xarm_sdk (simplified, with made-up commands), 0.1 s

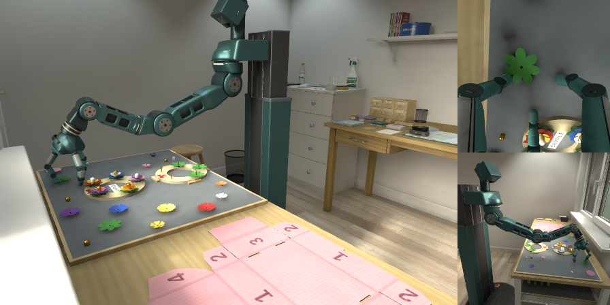R 706 122 28, 1 1 -100, -100 9 -1, 84, tips 0 -50 152, 43 25 152, -43 25 152. Base. Camera 660 1282 416, -40 -87 -28, -91 42 0
arm.set_servo_cartesian([706.4, 121.7, 28.0, -179.7, 0.4, -95.0])
arm.set_gripper_position(482)
arm.move_thumb(0.0, -50.3, 152.4)
arm.move_index(43.4, 25.1, 152.4)
arm.move_middle(-43.5, 25.1, 152.3)
base.move(0.0, 0.0, 0.0)

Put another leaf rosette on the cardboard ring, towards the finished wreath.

arm.set_servo_cartesian([701.4, 107.3, 27.8, -179.8, 0.4, -95.1])
arm.move_thumb(0.0, -49.6, 152.1)
arm.move_index(43.5, 25.2, 152.2)
arm.move_middle(-43.7, 25.0, 152.1)
